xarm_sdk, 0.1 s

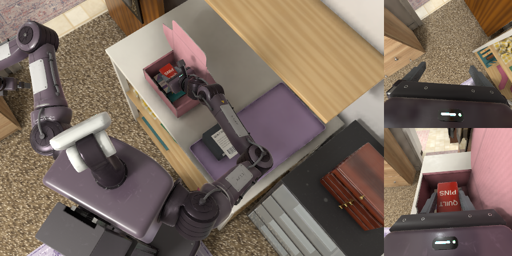R 567 153 84, 33 75 -57, 91 -41 0, 54. L 217 687 93, 34 25 -90, 47 -88 -7, 110. Base. Camera -39 -274 1312, 33 18 -93, 47 -88 0
right.set_servo_cartesian([567.3, 153.4, 83.5, -179.8, -54.9, 65.7])
right.set_gripper_position(417)
left.set_servo_cartesian([216.8, 687.0, 92.8, -175.7, -25.0, 26.3])
left.set_gripper_position(850)
base.move(0.0, 0.0, 0.0)

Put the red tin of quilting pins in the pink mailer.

right.set_servo_cartesian([572.0, 163.6, 61.2, -180.0, -54.9, 65.7])
right.set_gripper_position(341)
left.set_servo_cartesian([216.7, 686.8, 92.9, -175.7, -25.0, 26.3])
base.move(-0.1, 0.0, 0.0)
